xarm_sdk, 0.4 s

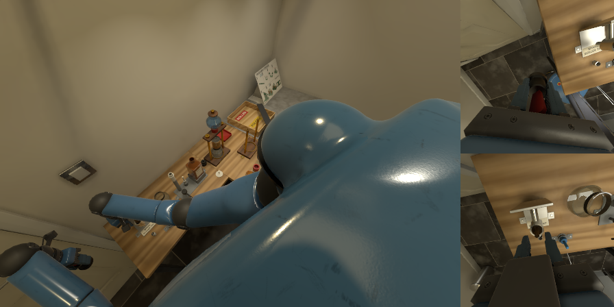R 552 98 145, 0 0 -100, 10 -99 0, 32. L 536 308 178, -1 0 -100, -44 -90 0, 33. Base. Camera 80 -56 914, 40 -46 -79, -75 -66 0
right.set_servo_cartesian([551.6, 98.4, 145.0, 179.8, 0.0, 5.8])
right.set_gripper_position(287)
left.set_servo_cartesian([536.1, 308.0, 178.4, 179.9, 0.3, -25.9])
left.set_gripper_position(296)
base.move(0.0, 0.0, 0.0)

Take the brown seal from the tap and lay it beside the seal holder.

right.set_servo_cartesian([555.7, 99.1, 116.0, 179.9, -0.1, 5.8])
left.set_servo_cartesian([535.7, 307.8, 178.7, 179.9, 0.3, -25.9])
left.set_gripper_position(181)
base.move(0.0, -0.1, 0.0)
